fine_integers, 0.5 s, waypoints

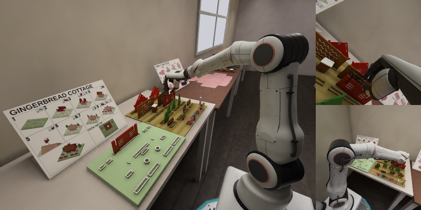R 657 -364 107, 37 -23 -90, 92 -5 39, 16, tips 21 47 177, 34 85 178, 9 85 178, -14 57 94, -30 55 85. Base. Camera 177 470 482, 51 -73 -46, -83 -56 -5
65657,-36430,10705,19989,18213,1749,1615,2096,4730,17674,3355,8456,17842,922,8495,17786,-1399,5705,9388,-2996,5523,8452,0,0,0

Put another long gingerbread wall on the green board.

65589,-36716,7192,19928,18166,1751,1629,2093,4882,17675,3356,8253,17843,923,8342,17788,-1405,5716,9383,-2954,5513,8458,2,-2,1
